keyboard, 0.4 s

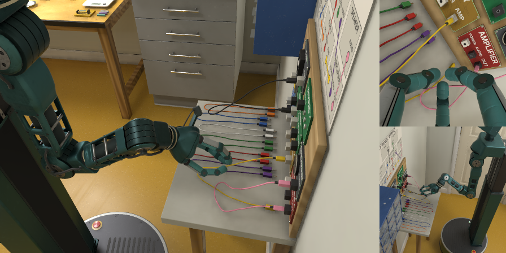R 47 652 537, 84 53 -14, 8 -36 -93, 11, tips 0 -13 152, 11 6 152, -13 8 152. Camera 746, -4 69 72, 100 6 0

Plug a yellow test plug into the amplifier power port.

> d6 f20 s56 k3 j1 x11 thumb 0 3 -1 index -3 -2 -2 middle 4 -2 -1
